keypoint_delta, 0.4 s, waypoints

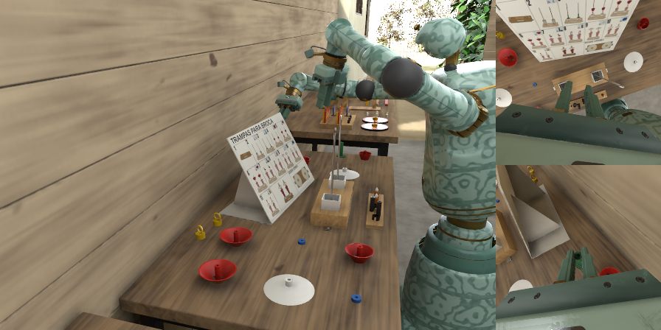R 131 397 1727, -46 73 -51, -73 1 68, 13. L 231 236 1260, -16 97 19, 76 0 65, 24. Base. Camera 1344, -1 33 95, 100 2 0

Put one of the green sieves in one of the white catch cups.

R499498502500500502506500495 L500500500 B500500500
